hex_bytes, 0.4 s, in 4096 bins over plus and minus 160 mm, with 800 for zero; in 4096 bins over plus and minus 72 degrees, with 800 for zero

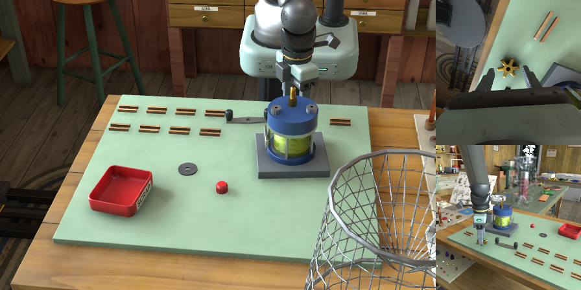R 154 810 1253, 0 100 0, 42 0 -91, 62. Base. Camera 855, -2 59 80, 100 3 0

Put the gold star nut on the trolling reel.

8018028C38008008006FB800800800
